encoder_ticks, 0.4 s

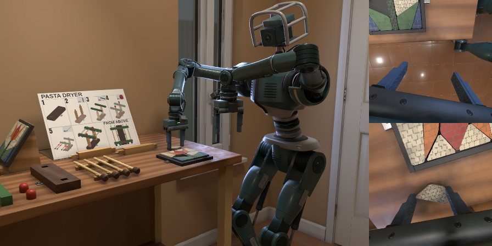R joints 104 27 -125 90 -76 62 137, 498 -148 24, 0 0 -100, 99 14 0, 61. L joints 116 37 -115 112 -73 75 -26, 410 136 133, -1 1 -100, -100 9 1, 90. Torso joints 392. Base. Camera 1240 1273 405, -48 -86 -17, -87 48 0
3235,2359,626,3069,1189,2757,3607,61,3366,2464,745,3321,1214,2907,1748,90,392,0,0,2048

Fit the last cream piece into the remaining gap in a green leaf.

3257,2363,639,3074,1204,2783,3593,51,3366,2465,745,3321,1214,2907,1748,90,392,0,0,2048
